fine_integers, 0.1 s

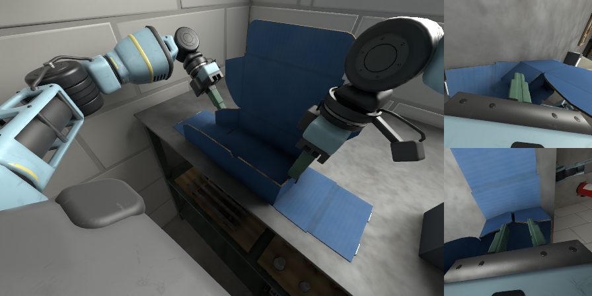R 484 58 76, -5 15 -99, -99 13 7, 41. L 586 334 54, -5 -69 -72, -13 -71 69, 0. Base. Head 37 44. Camera 211 49 342, 57 43 -70, 61 -80 0
48354,5818,7606,-20191,23124,2326,4069,58569,33444,5380,23739,-1727,38,0,0,0,0,6507,7738

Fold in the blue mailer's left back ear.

48346,5906,6367,-20302,23185,2411,4171,56369,31691,5464,24886,-2214,1557,0,-8,-1,-1,6508,7738
